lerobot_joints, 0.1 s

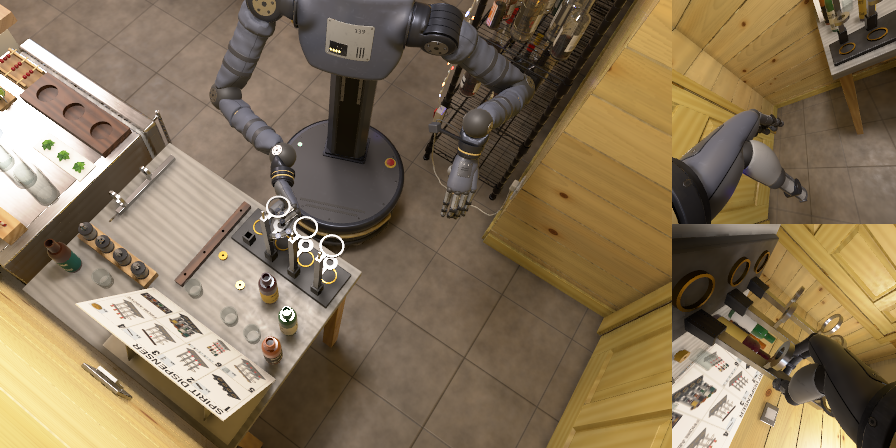R joints 23 23 -46 107 -37 -39 -25, 624 -92 166, 92 -38 0, 38 92 -2, 9, tips 16 34 124, 24 58 125, 7 58 125, -10 42 56, -20 38 54. L joints -14 52 19 138 47 -85 27, 394 347 145, 0 0 -100, -100 0 0, 96, tips 15 12 123, 21 -106 124, 4 -106 125, -13 -107 122, -28 -104 102. Torso joints 679. Base. Camera 1155 137 1463, -42 -5 -91, -21 98 4
{"right_j1.pos": 22.9, "right_j2.pos": 23.3, "right_j3.pos": -46.2, "right_j4.pos": 107.0, "right_j5.pos": -36.6, "right_j6.pos": -39.2, "right_j7.pos": -25.4, "right_grip.pos": 9, "right_thumb_x.pos": 16.3, "right_thumb_y.pos": 34.1, "right_thumb_z.pos": 123.6, "right_index_x.pos": 24.3, "right_index_y.pos": 58.2, "right_index_z.pos": 125.2, "right_middle_x.pos": 6.7, "right_middle_y.pos": 57.6, "right_middle_z.pos": 125.0, "right_ring_x.pos": -9.8, "right_ring_y.pos": 42.1, "right_ring_z.pos": 56.4, "right_little_x.pos": -20.2, "right_little_y.pos": 37.7, "right_little_z.pos": 54.0, "left_j1.pos": -13.9, "left_j2.pos": 52.3, "left_j3.pos": 19.4, "left_j4.pos": 138.4, "left_j5.pos": 47.0, "left_j6.pos": -85.0, "left_j7.pos": 27.3, "left_grip.pos": 100, "left_thumb_x.pos": 15.0, "left_thumb_y.pos": 12.0, "left_thumb_z.pos": 123.1, "left_index_x.pos": 21.1, "left_index_y.pos": -105.7, "left_index_z.pos": 124.2, "left_middle_x.pos": 4.0, "left_middle_y.pos": -106.2, "left_middle_z.pos": 125.3, "left_ring_x.pos": -12.6, "left_ring_y.pos": -106.9, "left_ring_z.pos": 121.5, "left_little_x.pos": -28.2, "left_little_y.pos": -104.4, "left_little_z.pos": 102.2, "t1.pos": 679.2, "forward.pos": 0.0, "left.pos": 0.0, "turn_left.pos": 0.0}

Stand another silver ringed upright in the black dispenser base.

{"right_j1.pos": 21.3, "right_j2.pos": 22.4, "right_j3.pos": -45.5, "right_j4.pos": 105.2, "right_j5.pos": -39.8, "right_j6.pos": -37.0, "right_j7.pos": -23.5, "right_grip.pos": 0, "right_thumb_x.pos": 24.1, "right_thumb_y.pos": 85.0, "right_thumb_z.pos": 87.4, "right_index_x.pos": 17.8, "right_index_y.pos": 29.7, "right_index_z.pos": 109.8, "right_middle_x.pos": 3.7, "right_middle_y.pos": 29.6, "right_middle_z.pos": 106.4, "right_ring_x.pos": -10.4, "right_ring_y.pos": 41.7, "right_ring_z.pos": 56.4, "right_little_x.pos": -19.4, "right_little_y.pos": 37.7, "right_little_z.pos": 54.5, "left_j1.pos": -14.0, "left_j2.pos": 52.3, "left_j3.pos": 19.5, "left_j4.pos": 138.4, "left_j5.pos": 47.0, "left_j6.pos": -85.0, "left_j7.pos": 27.2, "left_grip.pos": 100, "left_thumb_x.pos": 15.0, "left_thumb_y.pos": 12.0, "left_thumb_z.pos": 123.1, "left_index_x.pos": 21.1, "left_index_y.pos": -105.7, "left_index_z.pos": 124.2, "left_middle_x.pos": 4.0, "left_middle_y.pos": -106.2, "left_middle_z.pos": 125.3, "left_ring_x.pos": -12.6, "left_ring_y.pos": -106.9, "left_ring_z.pos": 121.5, "left_little_x.pos": -28.2, "left_little_y.pos": -104.4, "left_little_z.pos": 102.2, "t1.pos": 679.2, "forward.pos": -0.1, "left.pos": 0.0, "turn_left.pos": 0.0}
